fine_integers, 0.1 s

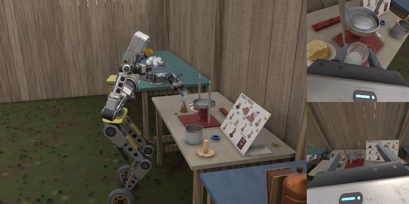R 268 -318 507, 87 48 -7, 48 -87 7, 110. L 466 115 185, 65 -49 -58, -61 -79 0, 57. Base. Camera 413 -2215 946, -8 94 -33, 100 8 -3
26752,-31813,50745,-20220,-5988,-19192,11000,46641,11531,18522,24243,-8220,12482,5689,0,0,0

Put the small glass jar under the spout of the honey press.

26746,-31808,50748,-20215,-5994,-19195,11000,46426,7952,14923,24057,-8510,12386,4865,-1,-1,2
